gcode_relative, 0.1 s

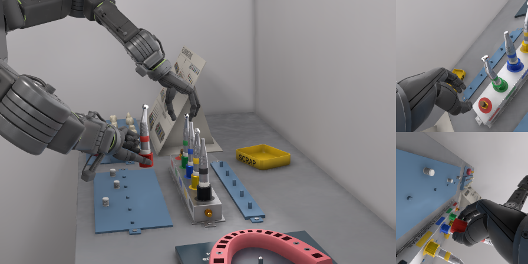R 422 -67 109, 84 19 -50, -22 98 1, 26, tips 13 22 104, 20 60 105, 5 60 105, -8 35 47, -18 34 43. L 540 163 147, 0 0 -100, -97 22 0, 28, tips 13 -19 104, 18 -60 105, 4 -59 105, -11 -60 102, -23 -62 92. Base. Camera 329 -1433 514, 15 96 -25, 99 -16 -3

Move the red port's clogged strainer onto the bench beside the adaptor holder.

T1 G91 G1 X0.0 Y0.0 Z0.0 A0.0 B0.0 C0.0 S11.1
T2 G91 G1 X0.3 Y0.4 Z-14.5 A0.0 B0.0 C0.0 S28.1
